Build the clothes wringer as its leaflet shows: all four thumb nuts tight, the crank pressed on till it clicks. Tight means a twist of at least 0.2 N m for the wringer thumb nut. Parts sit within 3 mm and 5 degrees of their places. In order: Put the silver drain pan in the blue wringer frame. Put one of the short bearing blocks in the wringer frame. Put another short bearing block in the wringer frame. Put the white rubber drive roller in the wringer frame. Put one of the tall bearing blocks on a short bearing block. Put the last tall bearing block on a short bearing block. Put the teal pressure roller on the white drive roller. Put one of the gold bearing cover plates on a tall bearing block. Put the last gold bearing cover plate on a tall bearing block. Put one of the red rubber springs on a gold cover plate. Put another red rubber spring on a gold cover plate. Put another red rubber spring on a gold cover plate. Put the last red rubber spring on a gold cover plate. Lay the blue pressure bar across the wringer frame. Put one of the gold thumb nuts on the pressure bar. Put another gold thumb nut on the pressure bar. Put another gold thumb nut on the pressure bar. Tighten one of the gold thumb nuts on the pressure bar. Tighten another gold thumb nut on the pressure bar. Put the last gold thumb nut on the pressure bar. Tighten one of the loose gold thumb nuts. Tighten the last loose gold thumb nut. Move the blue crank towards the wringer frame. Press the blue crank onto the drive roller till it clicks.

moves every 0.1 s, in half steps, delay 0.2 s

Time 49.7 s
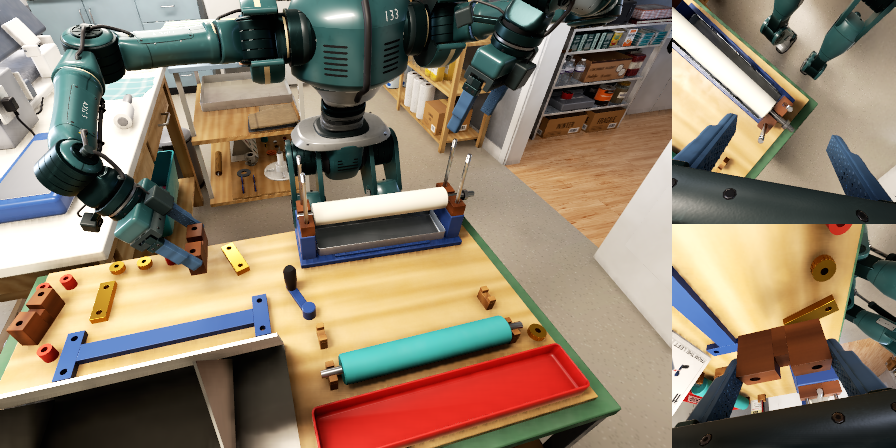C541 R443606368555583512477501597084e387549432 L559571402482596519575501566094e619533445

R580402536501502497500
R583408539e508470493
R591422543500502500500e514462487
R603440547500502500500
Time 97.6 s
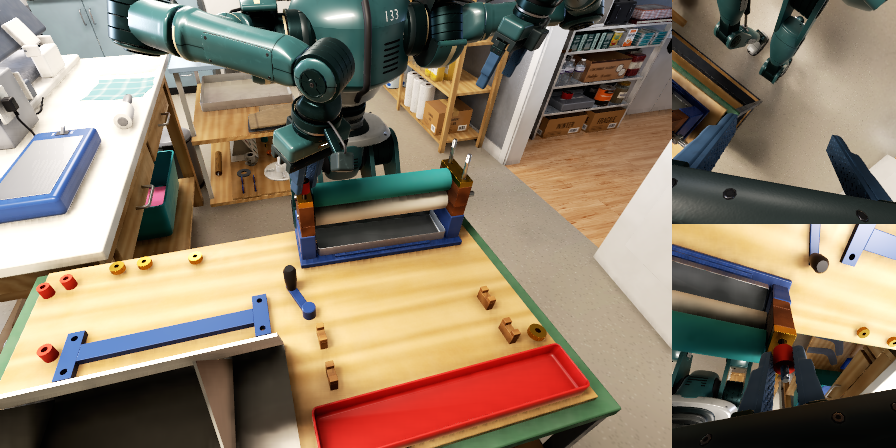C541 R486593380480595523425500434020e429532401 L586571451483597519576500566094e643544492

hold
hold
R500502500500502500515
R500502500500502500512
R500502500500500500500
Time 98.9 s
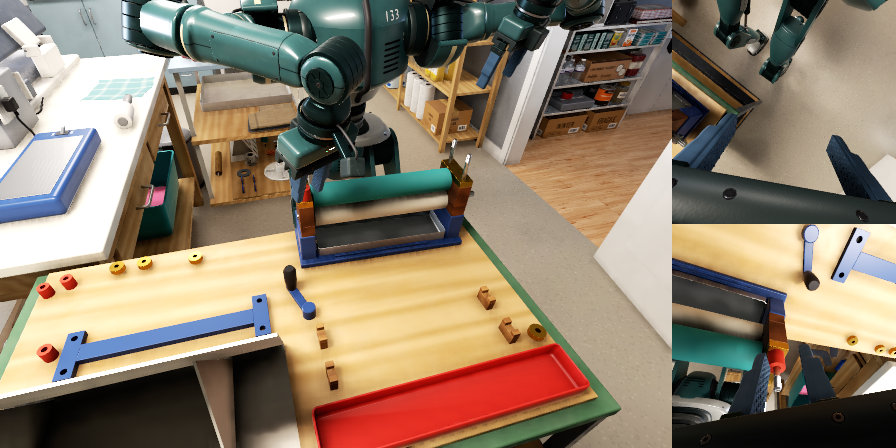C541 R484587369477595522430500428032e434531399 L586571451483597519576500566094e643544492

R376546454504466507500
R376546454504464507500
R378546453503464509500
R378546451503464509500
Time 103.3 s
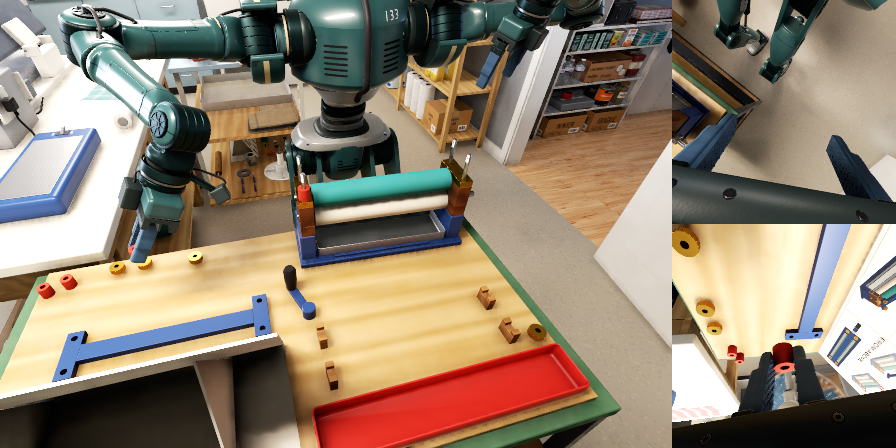C541 R427599356453583470554499416020e396540422 L586571451483597519576500566094e643544492

R613456576502478499500
R613458576502476499500e548456469
R613456576502476499500e562448466
R613456576502476499500e574446464
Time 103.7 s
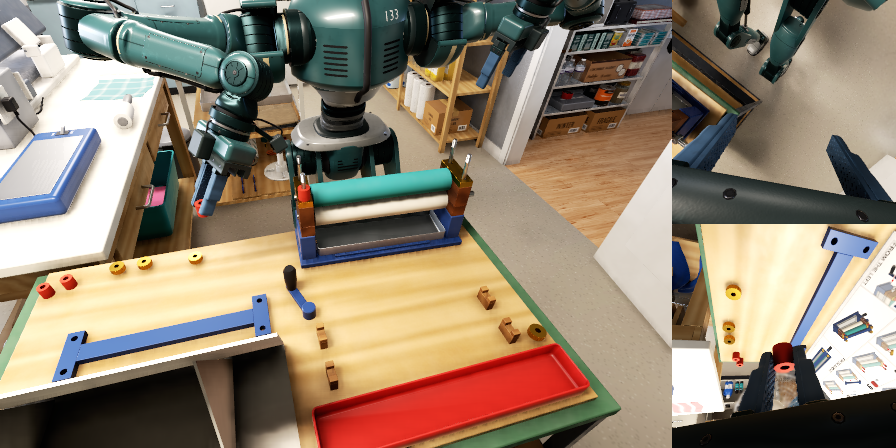C541 R450590372459583462567499426020e403533417 L586571451483597519576500566094e643544492

R613458576502478499500e585444464
R601462567502480499500e585438477
R585470556502482499500e578438492
R554482534502488499500e551458500
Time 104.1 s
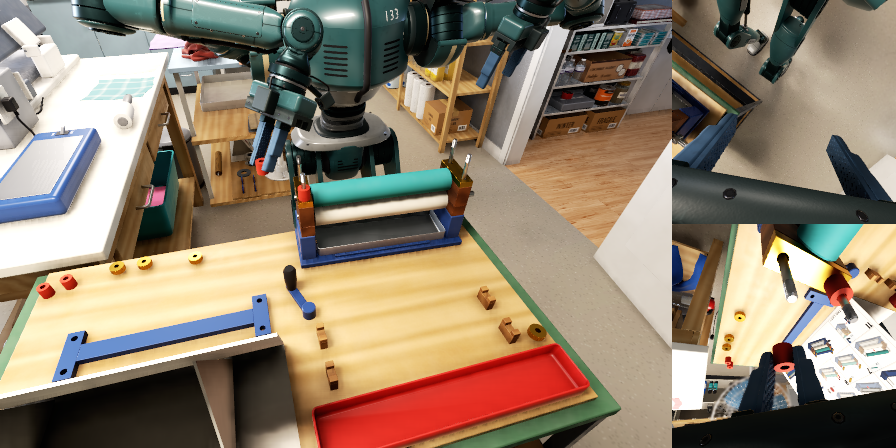C541 R473581387466583456579499438020e419521410 L586571451484597519576500566094e643544492

R522492516
hold
hold
hold
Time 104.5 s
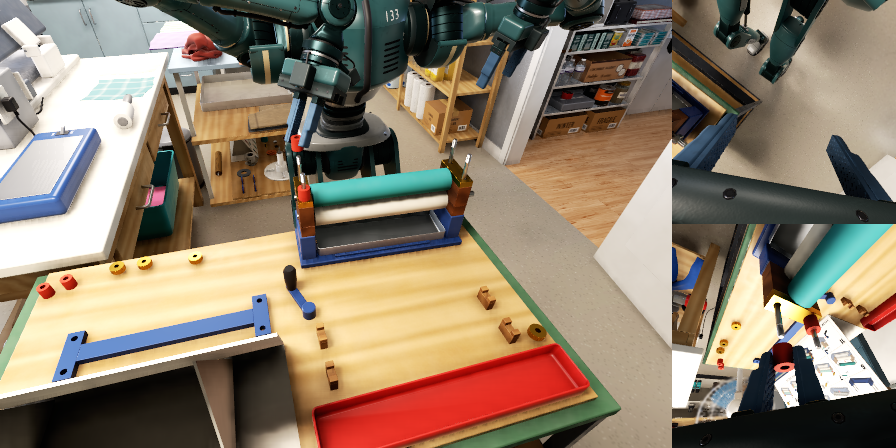C541 R482577394469583454583500444020e426515410 L586571451483597519576500566094e643544492

hold
R499506498
R501510497
R502514499
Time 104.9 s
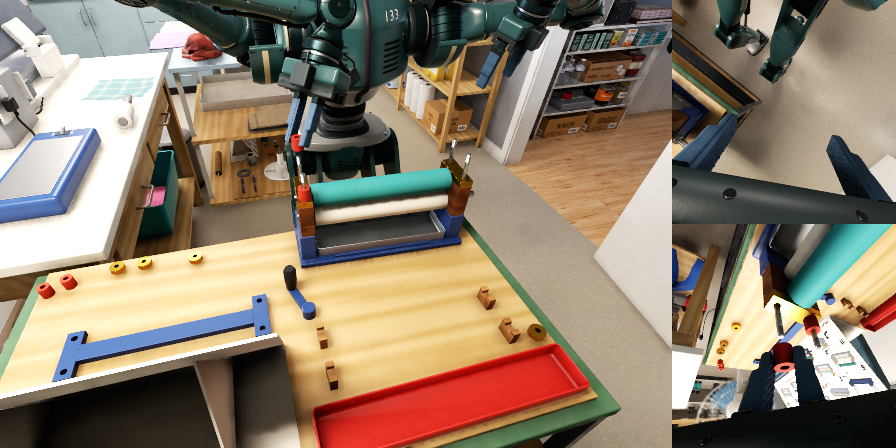C541 R482578393469583454583500444020e426516410 L586571451483597519576500566094e643544492

R500514500
R498516501
R498514501
R500508500
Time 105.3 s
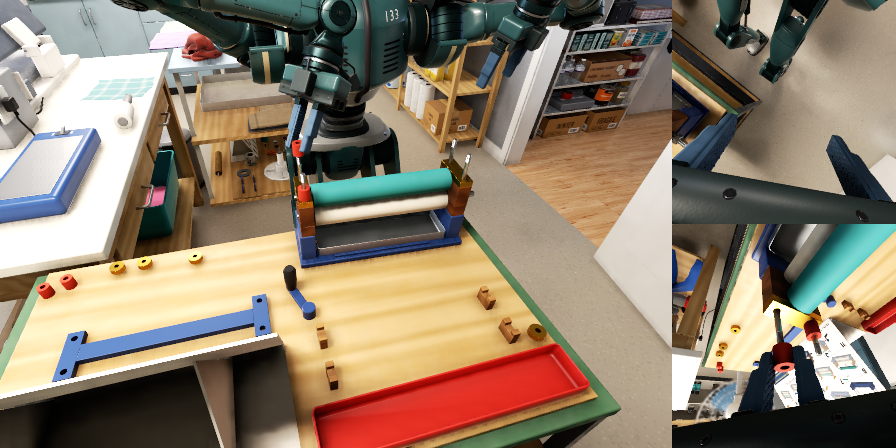C541 R483581393469584454583500444020e426517409 L586571451483597519576500566094e643544492

hold
hold
R500530500
R500560500
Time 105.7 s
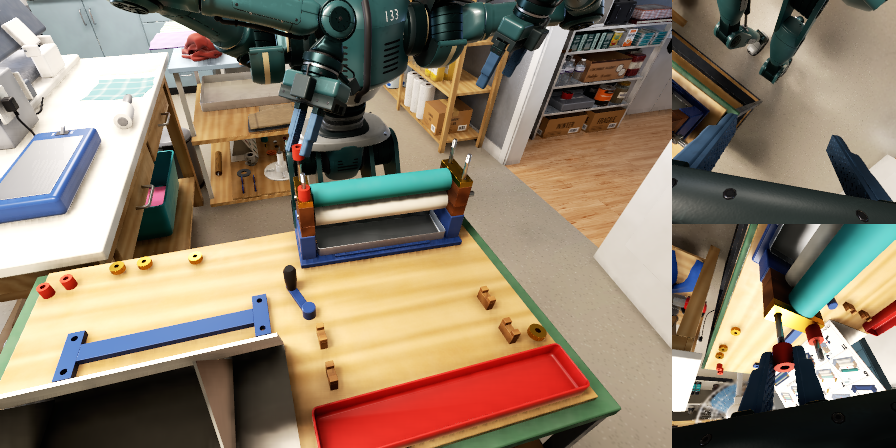C541 R483582393469583454583500444020e426517409 L586571451483597519576500566094e643544492

R500562500
R502542499
R501520502
R500508500
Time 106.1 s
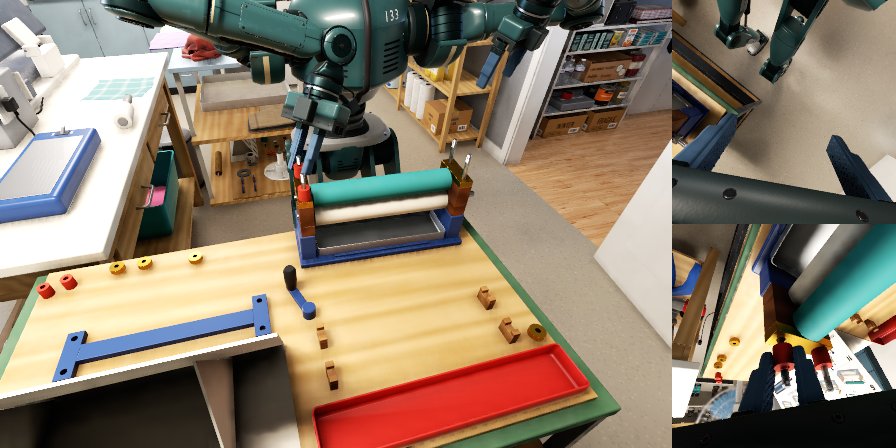C541 R483593393469584455583500444020e429523405 L586571451483597519576500566094e643544492

hold
hold
R500502500500500500515
R500502500500500500512
hold
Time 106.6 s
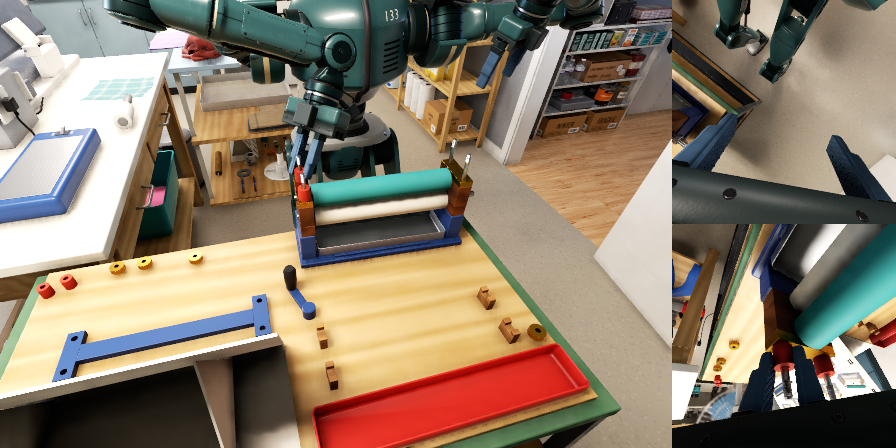C541 R483594393469583454583500444020e429523404 L586571451483597519576500566094e643544492

hold
R500482500 L513500494500506500500
R500452500 L538500483500520500500
R492430496500502500500e478466529 L560500473500532500500
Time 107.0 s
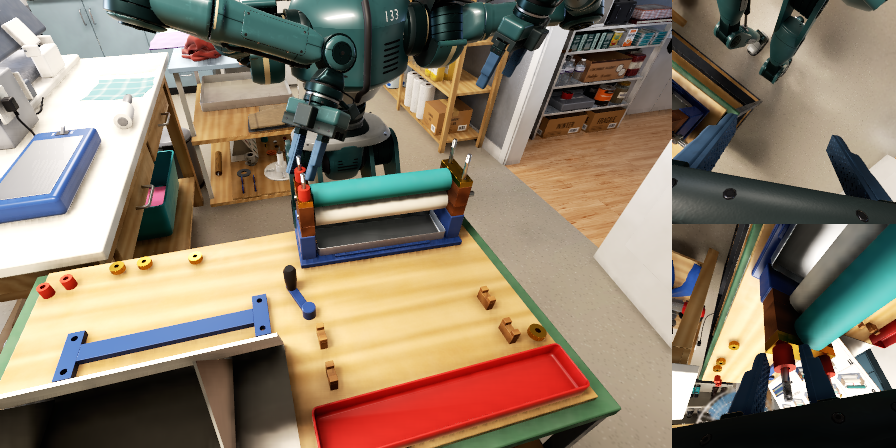C541 R483594393469583454583500444032e429522405 L586571451484597519576500565094e643544492

R481422494498506501500 L569500468500538500500e498490501
R472420493498508501500 L572500465500542500500e496470506
R442452484499514503500e450480540 L571498465499540498500e493462504
R406502473496524506500e433504540 L566500469499536498500e496466499
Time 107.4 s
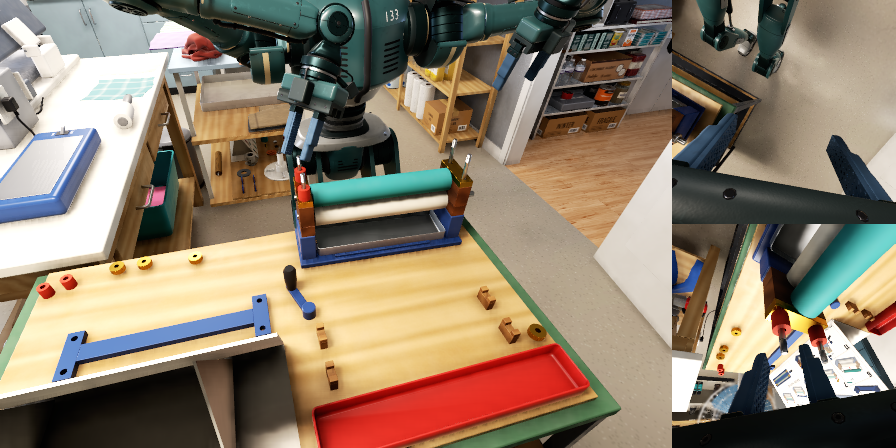C541 R480579393468583454581500442032e423516411 L599571445488597523589501545094e643542493

R383536466494530506500e422536533 L545500478499524498500e497476499
R381552467494530506500e422554527 L520500489499510498500
R383556468496530506500
R384558470496530506500
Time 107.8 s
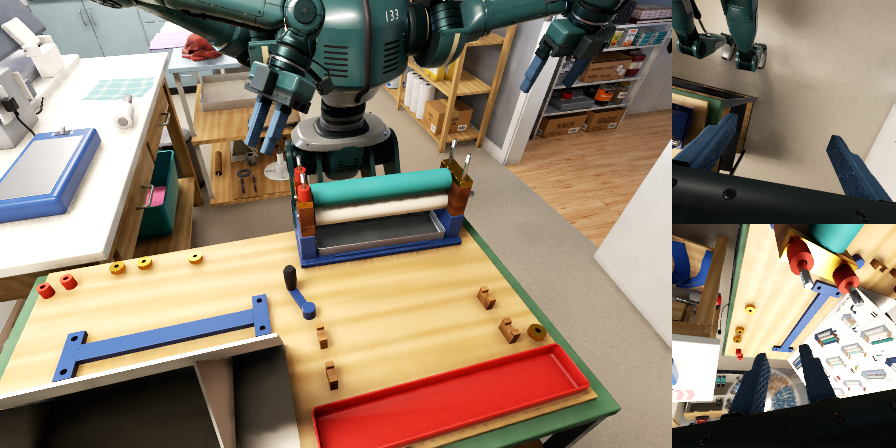C541 R460579387458581458570500429032e407522419 L610571440493597525597501525094e642538493

R383558468494530506500
R383558468494530508500
R384558470496530508500
R384556470496530508500e459568535
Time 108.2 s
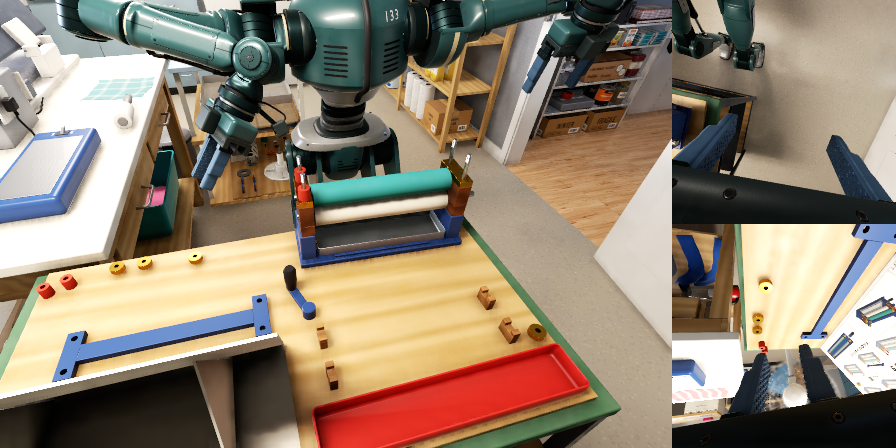C541 R435591380447577466553499415032e394535426 L610571440494597525597500525094e642538493

R384556470496530508500e468568530
R380558469496530508500e479552524
R381556469497530510500e486538515
R384556470497530510500e494526506
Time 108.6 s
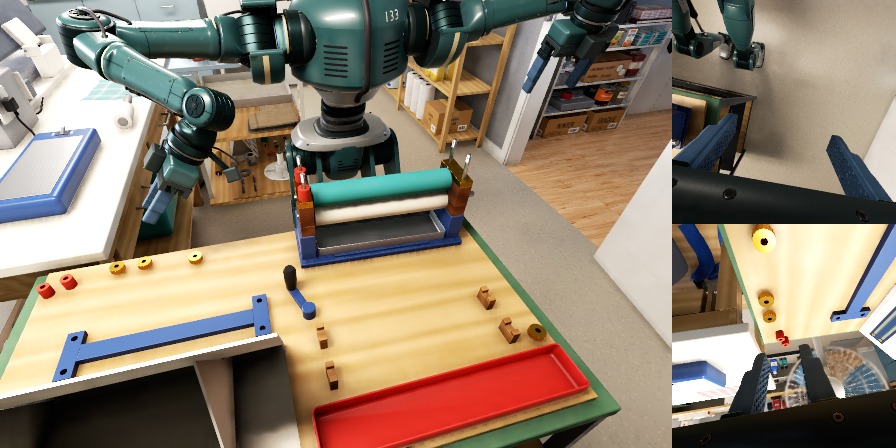C541 R410603373437574478532500405032e387548433 L610571440494597525597500525094e642537493

R386556469496528508500e501520496
R388554469496528508500
R400548473498526507500
R423538478498520507500
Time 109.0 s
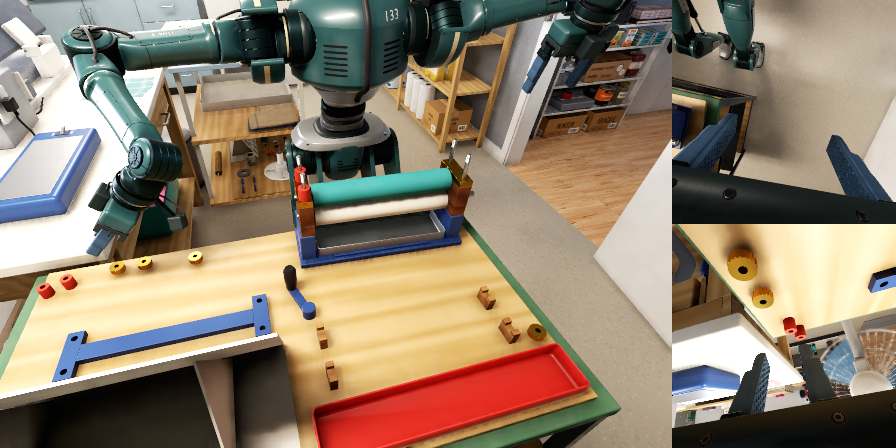C541 R386615367429570492511499401032e387553432 L611571440494597525597500525094e642538493

R453524486499510504500
R481510494499504503500
R497502497
hold
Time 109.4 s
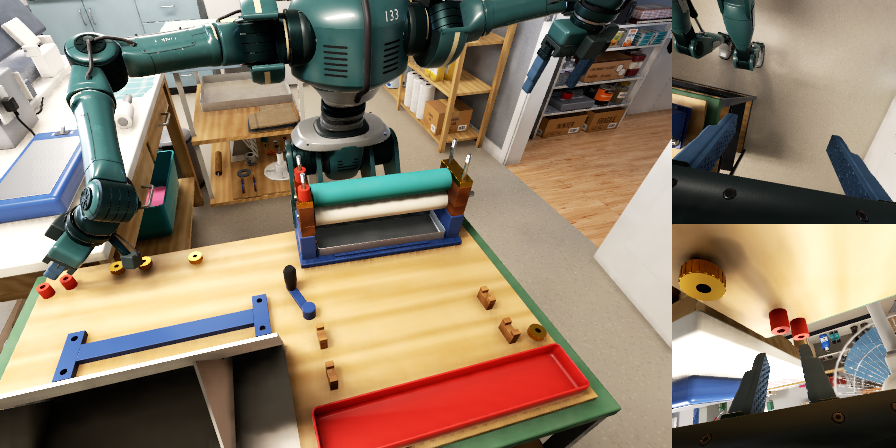C541 R371622363426568501498500400032e389554428 L610571440494597525597500525094e642537493

hold
hold
R502524499
R502544499e507518489 Le501500502
R500546500
